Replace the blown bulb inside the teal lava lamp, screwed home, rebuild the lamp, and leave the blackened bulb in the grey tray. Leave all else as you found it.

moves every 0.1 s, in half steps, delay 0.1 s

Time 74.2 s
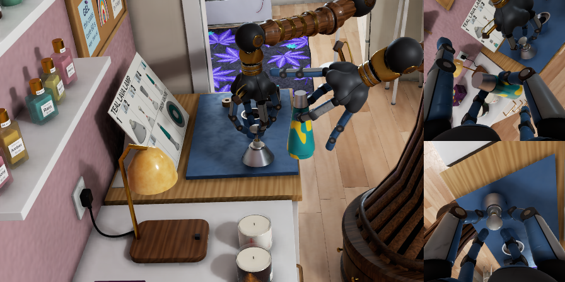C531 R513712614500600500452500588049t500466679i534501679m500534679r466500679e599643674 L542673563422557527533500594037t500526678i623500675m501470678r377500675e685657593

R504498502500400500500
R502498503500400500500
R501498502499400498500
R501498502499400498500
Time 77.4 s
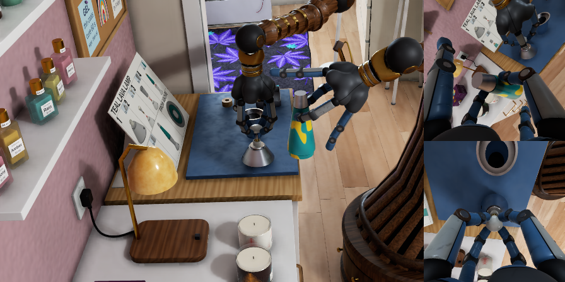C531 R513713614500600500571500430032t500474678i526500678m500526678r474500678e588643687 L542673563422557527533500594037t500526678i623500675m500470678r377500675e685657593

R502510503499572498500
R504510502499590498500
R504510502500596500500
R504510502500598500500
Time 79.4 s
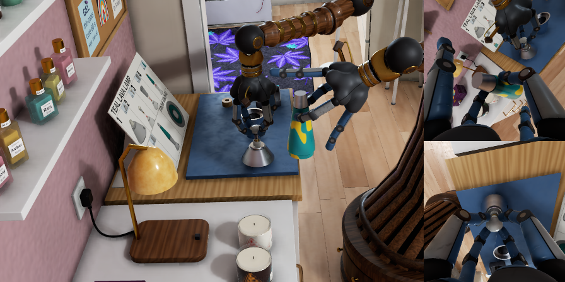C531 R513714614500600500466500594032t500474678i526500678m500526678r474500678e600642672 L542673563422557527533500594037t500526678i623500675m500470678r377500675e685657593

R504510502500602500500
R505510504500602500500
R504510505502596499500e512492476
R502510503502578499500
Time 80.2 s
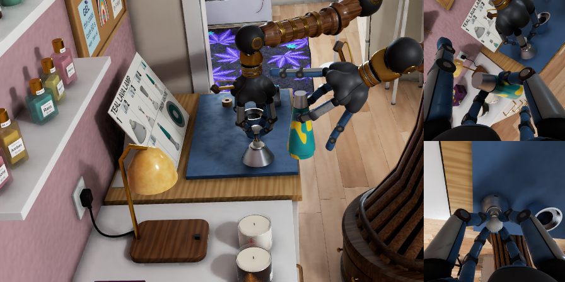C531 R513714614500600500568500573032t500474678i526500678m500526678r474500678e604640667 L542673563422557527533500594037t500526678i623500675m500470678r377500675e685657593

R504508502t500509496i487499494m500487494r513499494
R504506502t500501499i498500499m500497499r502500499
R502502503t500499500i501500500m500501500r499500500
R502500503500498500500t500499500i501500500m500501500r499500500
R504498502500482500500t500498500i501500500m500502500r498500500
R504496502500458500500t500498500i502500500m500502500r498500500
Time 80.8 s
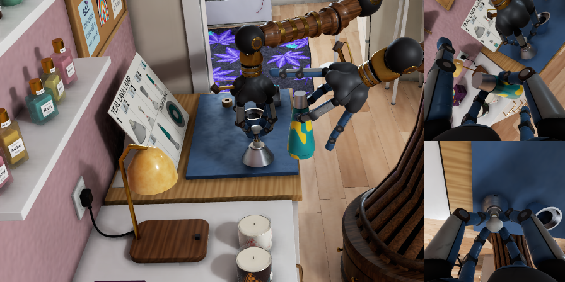C531 R513714614500600500566500575036t500472679i528500679m501528679r472500678e604641667 L541673563422557527533500594037t500526678i623500675m500470678r377500675e685657593

R502494503498430501500t500494500i506500500m500506500r494500500
R502492503498410501500t500494500i507499499
R502496503500400500500i505500500
R502498503500398500500i502500500
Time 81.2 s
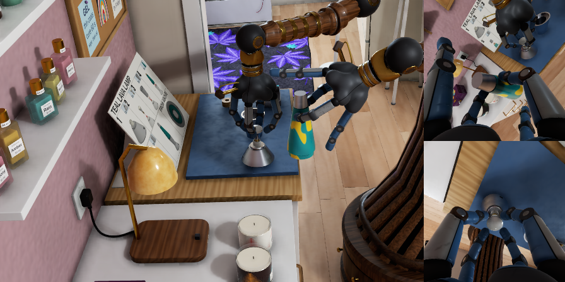C531 R513713614500600500515500599048t500466679i534500678m500533679r467500678e602642671 L542673563422557527533500594037t500526678i623500675m500470678r377500675e685657593

R501500502499398498500r499500500
R501498502499400498500
R502498503500402500500
R502498503500402500500
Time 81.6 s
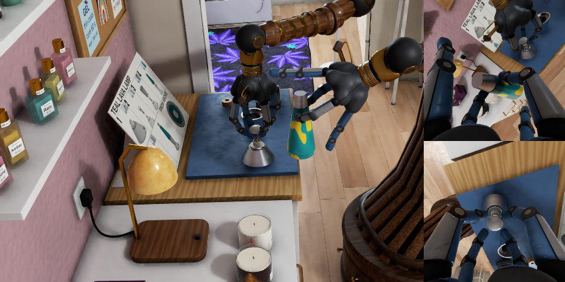C531 R513713614500600500449500586049t500465679i535500679m500534679r466500678e600642673 L541673563422557527533500594037t500526678i623500675m500470678r377500675e685657593

R502498503500404500500
R501498502499404498500
R501498502499404498500
R501498502499404498500
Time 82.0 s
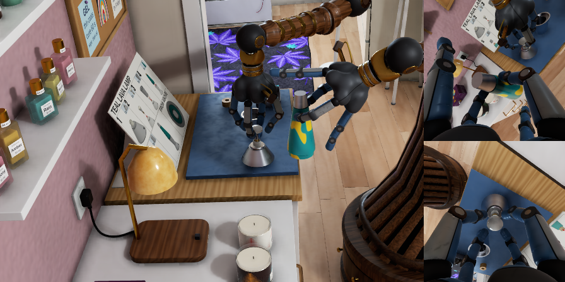C531 R514713614500600500404500528050t500465679i535500679m500534679r466500678e597643677 L542673563422557527533500594037t500526678i623500675m500470678r377500675e685657593

R502498503500402500500
R502498503498402501500
R502498503497404500500
R502500503500404500500
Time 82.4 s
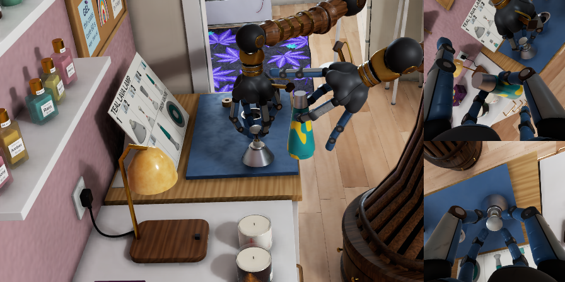C531 R514713614500600500411500455050t500465679i535500679m500534679r466500678e595644680 L541673563422557527533500594037t500526678i623500675m500470678r377500675e685657593

R501500502500404500500
R501498502500404500500
R501498502500404500500e488496504
R502498503500404500500
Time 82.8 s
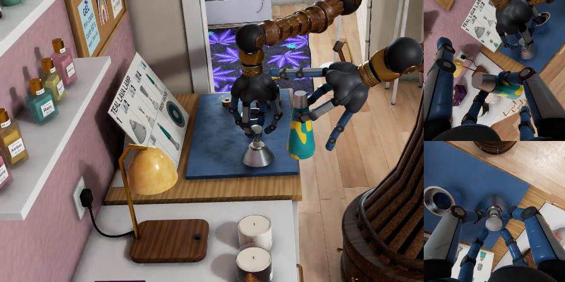C531 R513713614500600500465500406050t500465679i535500679m500534679r466500678e592644683 L541673563422557527533500594037t500526678i623500675m500470678r377500675e685657593

R504498502500404500500
R502498503500404500500
R501498502500408500500
R500498503500424500500
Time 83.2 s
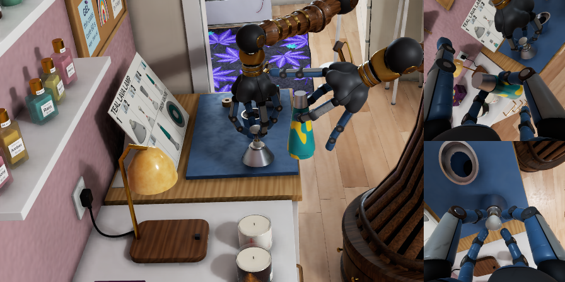C531 R514713614500600500546500411050t500465679i535500679m500534679r466500678e589643686 L542673563422557527533500594037t500526678i623500675m500470678r377500675e685657593

R501498502499446498500
R504496502499472498500
R502496503
hold
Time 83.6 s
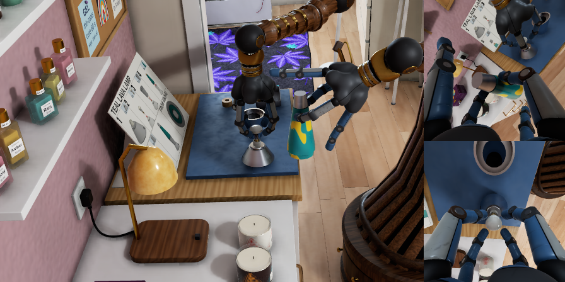C531 R514713614501600500573500432050t500465679i535500679m500534679r466500678e588643687 L541673563422557527533500594037t500526678i623500675m500470678r377500675e685657593

hold
R501500502t500503500i497500500m500496500r503500500
R498502501t500509500i491500500m500490500r508500500
R500500503500500503500t500511500i489500500m500488500r511500500
R501498502t500512500i488500500m500487500r511500500
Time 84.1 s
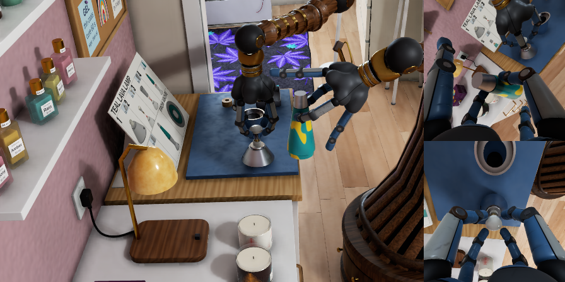C531 R513713614501600500573500431043t500469679i532500679m500531679r468500679e588643687 L542673563422557527533500594037t500526678i623500675m500470678r377500675e685657593

Rt500501500i497500500m500498499r508500500
Rt500506496i491500495m500490494r507500496
R502506503t500512492i483500489m500482488r515500490
R502508503t500514492i481500489m500479489r517500489
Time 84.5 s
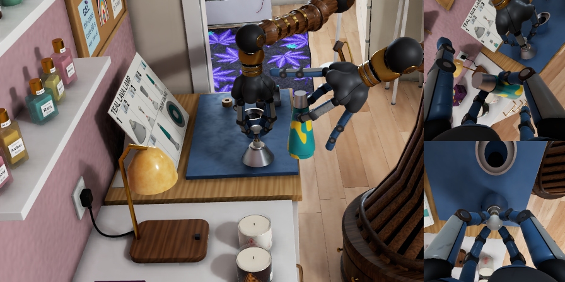C531 R513713614500600500573500431034t500473679i527500679m500526679r474500680e588643687 L542673563422557527533500594037t500526678i623500675m500470678r377500675e685657593

R502508503t500512494i484500492m500483491r514500492
R502510503500504500500t500513493i482500491m500481490r516500491
R502510503499524498500t500514493i480500490m500479489r518500490
R502510503499548498500i479500489m500478488r519500490
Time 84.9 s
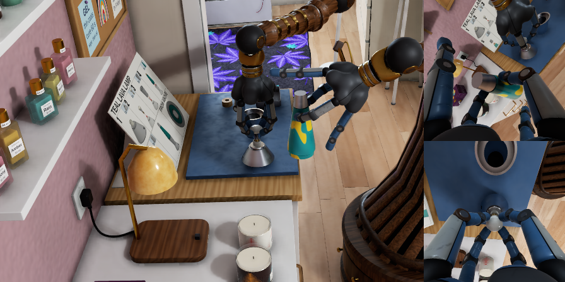C531 R513714614499600500572500431032t500474678i527500678m500525678r475500678e588643687 L542673563422557527533500594037t500526678i623500675m500470678r377500675e685657593

R502510503500572500500
R504510502500590500500
R504510502500598500500
R504510502500598500500
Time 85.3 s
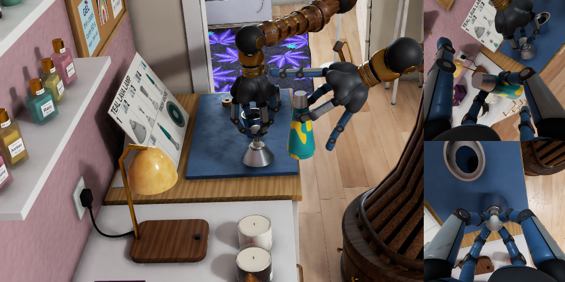C531 R513714614500600500529500404032t500474678i527500678m501525678r475500678e590643685 L542673563422557527533500594037t500526678i623500675m500470678r377500675e685657593

R504510502500598500500
R504510502500598500500
R504510502500598500500
R504510502500598500500e516498481
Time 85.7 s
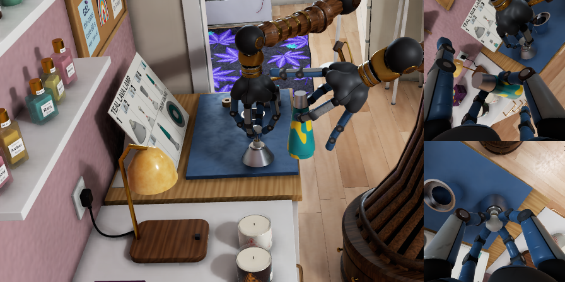C531 R513714614500600500448500414032t500473678i526500678m500525678r475500678e592643682 L542673563422557527533500594037t500526678i623500675m500470678r377500675e685657593

R504510502498598501500
R504510502498598501500
R504510502500598500500
R503510500500598500500
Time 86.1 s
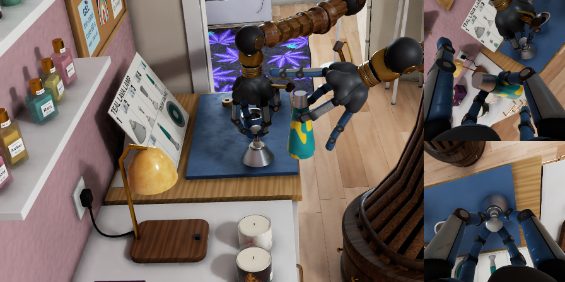C531 R513714614500600500404500472032t500473678i526500678m500525678r474500678e595643678 L542673563422557527533500594037t500526678i623500675m500470678r377500675e685657593

R503510500500598500500
R504510502500598500500t500515492i480500490m501479489
R503510500500598500500
R503510500500600503500
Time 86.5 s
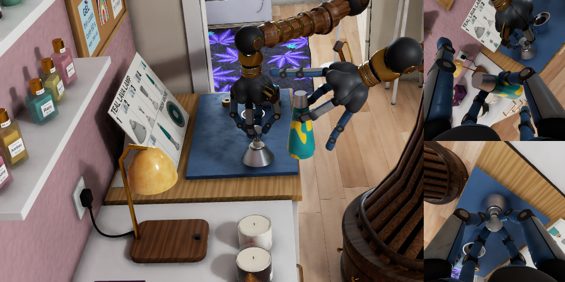C531 R513714614500600500411500545032t500474678i526500678m500525678r474500678e597642675 L542673563422557527533500594037t500526678i623500675m500470678r377500675e685657593

R503510500500602503500
R503510500500604500500
R503510500500604500500
R503510500500602500500
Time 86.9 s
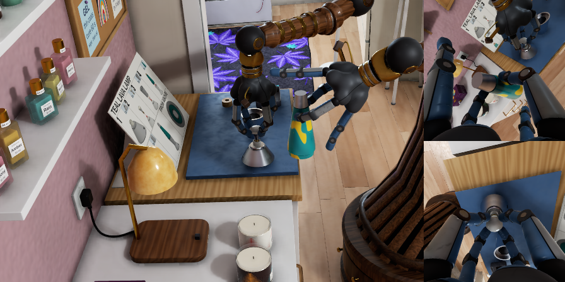C531 R513714614500600500468500595032t500474678i526501678m499526678r474500678e600642672 L542673563422557527533500594037t500526678i623500675m500470678r377500675e685657593

R501510502500602500500
R501510502498602501500
R501510502498596501500
R501510502500578500500t500514493i480498490m502478489
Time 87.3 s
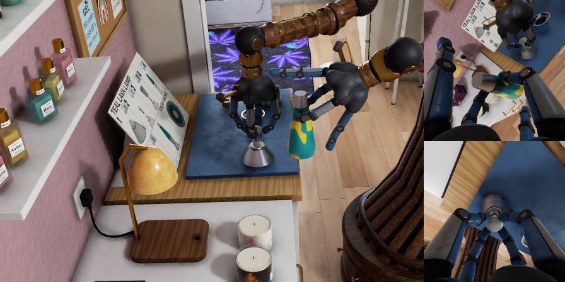C531 R513715614500600500534500594032t500474678i526501678m500526678r474500678e602641670 L542673563422557527533500594037t500526678i623500675m500470678r377500675e685657593

R501510502500554500500
R501510502501526502500
hold
hold
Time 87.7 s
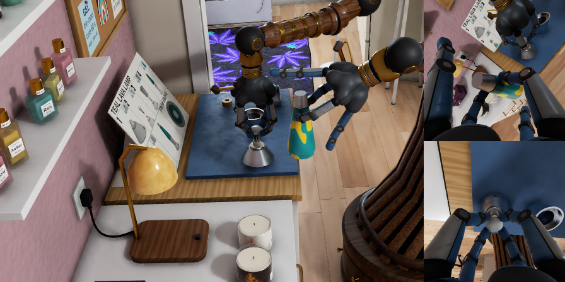C531 R513715614500600500569500572032t500474678i526501678m500526678r474501678e603640667 L542673563422557527533500594037t500526678i623500675m500470678r377500675e685657593

R501508502t500512495i483498492m502481491r516499492
R501504502t500505498i493499497m501492497r507500497
R501502502t500499500i500501500m500500501r499500500
R501500502498498501500i501500500m500501500
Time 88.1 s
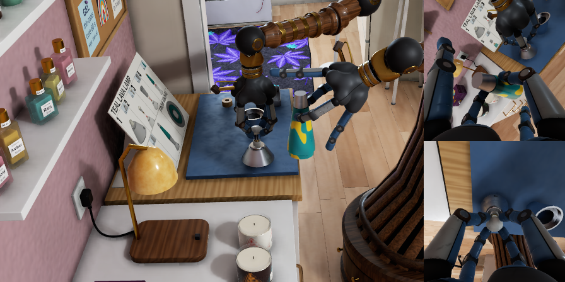C531 R513714614500600500570500572034t500473678i527501678m500527679r474501678e603640667 L541673563422557527533500594037t500526678i623500675m500470678r377500675e685657593

R502498503498482501500t500498500i501500500m500501500r499500500e500498497
R502496503500460500500t500498500i502499500m500501499r498500500
R502494503500432500500t500495500i504499500m500504499r496500500
R501494504500408500500t500495500i506499500m500507499r494500500
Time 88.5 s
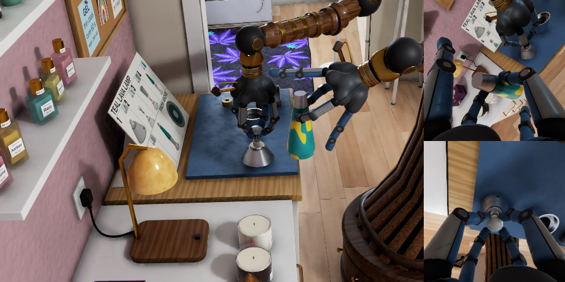C531 R513714614500600500552500585039t500471678i529501679m500529679r471501678e603641668 L541673563422557527533500594037t500526678i623500675m500470678r377500675e685657593

R502496503500400500500t500496500
R502498503499398498500i503500500m500503500
R502498503499398498500t500498500
R501498502500400500500
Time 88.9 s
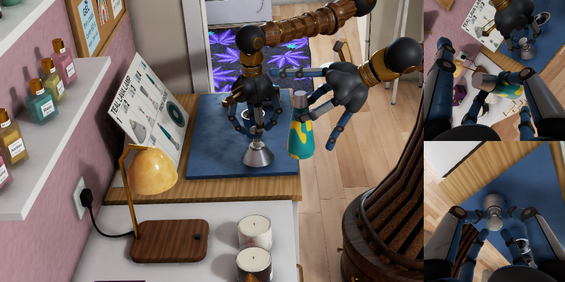C531 R513714614500600500469500595049t500466678i535500679m500535678r466501678e600642673 L541673563422557527533500594037t500526678i623500675m500470678r377500675e685657593

R501498502500400500500t500499501r499499501
R502498503499400498500
R502498503499400498500
R501498502498402501500
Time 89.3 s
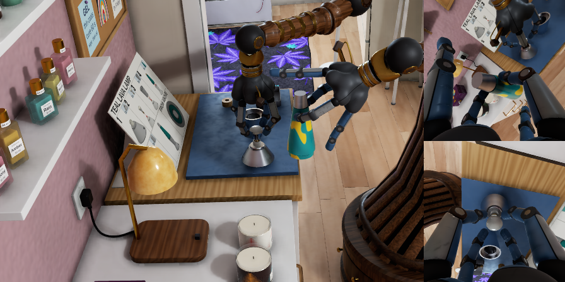C531 R513714614500600500416500554050t500465679i535500679m500535678r465500679e598643675 L541673563422557527533500594037t500526678i623500675m500470678r377500675e685657593

R501498502498404501500
R502498503500404500500
R502498503500404500500
R501500502499404498500
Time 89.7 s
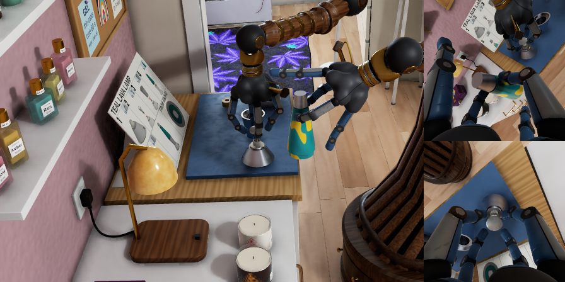C531 R513713614499600500404499473050t500465679i535500679m500535678r465500679e596643680 L542673563422557527533500594037t500526678i623500675m500470678r377500675e685657593

R501500502499404498500
R501498504500404500500
R502498503500404500500
R503498500500404500500
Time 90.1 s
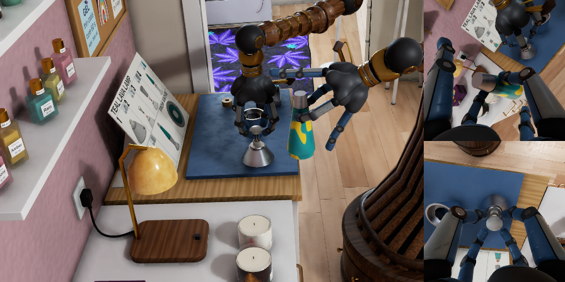C531 R513714614500600500447500415050t500465679i535500679m500535678r465500679e593643683 L541673563422557527533500594037t500526678i623500675m500470678r377500675e685657593

R501498502500404500500e488498504
R502498503500404500500
R503498500500404500500
R500496503500404500500
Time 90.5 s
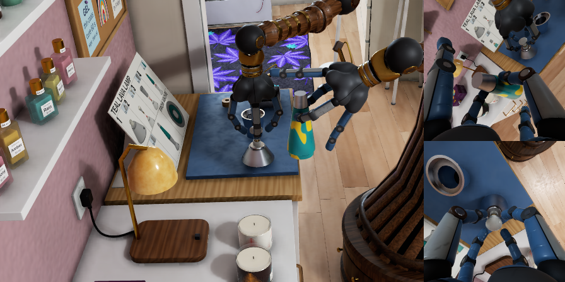C531 R513714614500600500518500402050t500465679i535500679m500535678r465500679e590643685 L542673563422557527533500594037t500526678i623500675m500470678r377500675e685657593

R502496503500410500500
R502498503500426500500
R502498503500450500500
R501498502498476501500
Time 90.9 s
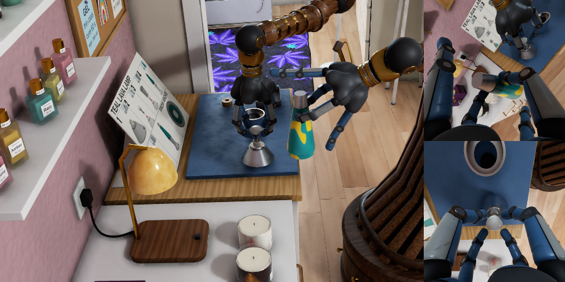C531 R513714614500600501568500427050t500465679i535500679m500535678r465500679e588643687 L541673563422557527533500594037t500526678i623500675m500470678r377500675e685657593

hold
hold
hold
Rt500505500i496500501m500497501r505500500
R502500503t500511500i491500501m500491501r511500500
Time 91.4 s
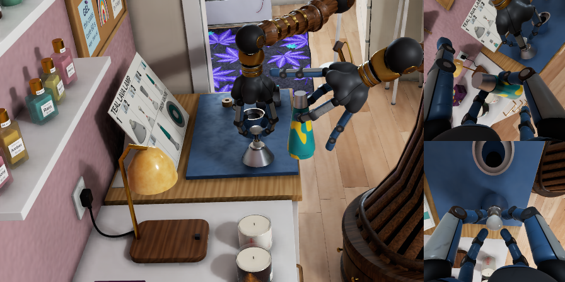C531 R513714614500600500570500429049t500466679i534500679m500534679r466500679e588643687 L541673563422557527533500594037t500526678i623500675m500470678r377500675e685657593

Rt500513500i488500500m500488500r513500500
Rt500513499i486500499m500487499r513500499
R503500500t500504497i495500497m500496497r505500497
Rt500509493i486499491m500487492r514500491
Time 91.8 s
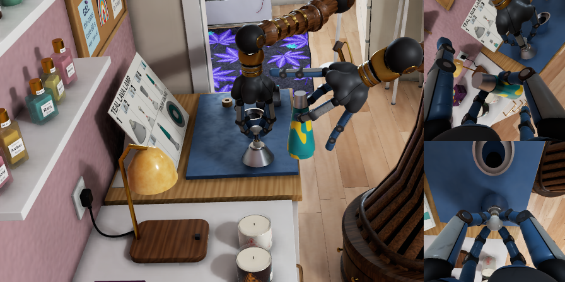C531 R513714614499600500570500428034t500474681i527501681m500528681r473500681e588643687 L541673563422557527533500594037t500526678i623500675m500470678r377500675e685657593

R503506500t500515490i478499486m500479487r522499486
R503506500t500517490i477500486m500478487r524500486
R504508502t500516492i477500488m500479489r522500488
R504510502499504498500m499479489
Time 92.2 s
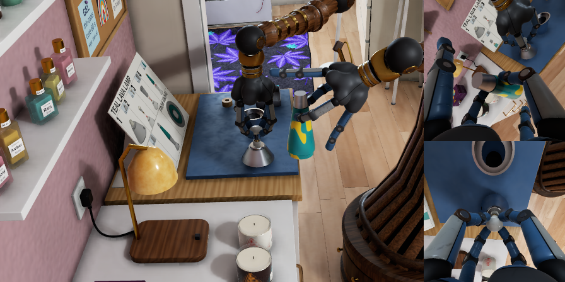C531 R513714614499600500570500428032t500474678i526500678m500526678r474500678e588643687 L542673563422557527533500594037t500526678i623500675m500470678r377500675e685657593

R502510503499524498500
R504510502500548500500
R504510502500572500500
R504510502499592498500
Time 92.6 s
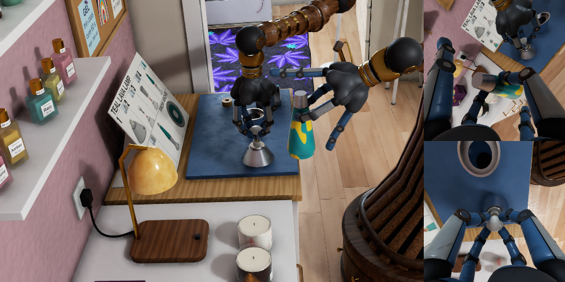C531 R513715614499600500550500413032t500474678i526500678m500526678r474500678e589643687 L542673563422557527533500594037t500526678i623500675m500470678r377500675e685657593

R504510502499600498500
R504510502500602500500
R504512502500602500500
R503514500499602498500i478500488r522499488
